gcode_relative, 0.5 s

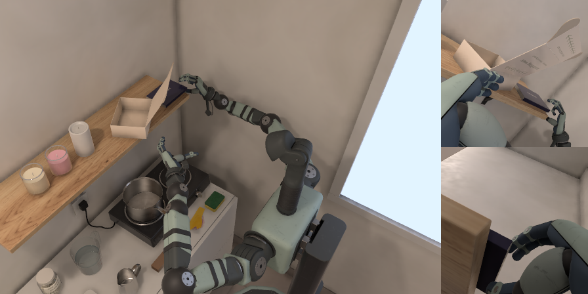R 721 -296 1369, 86 51 -1, 1 0 100, 38, tips 13 14 105, 20 65 105, 5 65 105, -9 34 55. L 459 50 1442, 9 -100 -1, -100 -9 -1, 81, tips 13 30 91, 18 -108 91, 3 -109 93, -11 -109 89. Camera -160 812 2466, 36 -59 -73, -84 -55 4

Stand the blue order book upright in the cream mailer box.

T1 G91 G1 X7.8 Y13.6 Z0.3 A-0.1 B0.1 C3.6 S37.8
T2 G91 G1 X-0.3 Y0.6 Z0.1
